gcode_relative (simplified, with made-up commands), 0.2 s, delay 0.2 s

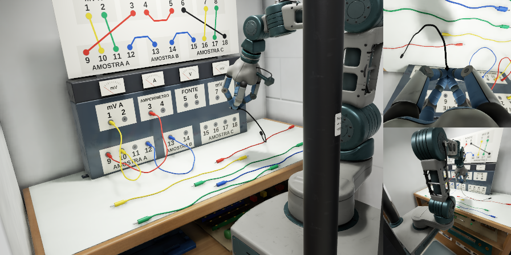R 473 -113 208, 44 5 -90, 55 78 31, 3, tips 0 -13 157, 13 0 158, 0 9 156, -10 0 156. Base. Camera -341 549 441, 83 -49 -28, -53 -84 -10

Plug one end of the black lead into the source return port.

G91 G1 X40.1 Y5.3 Z1.1 A-0.2 B0.1 C-2.6 S0.0
M100 (thumb) 0.0 5.0 -4.0
M100 (index) -7.0 0.0 -6.0
M100 (middle) 0.0 -7.1 -6.0
M100 (ring) 6.1 0.0 -6.0
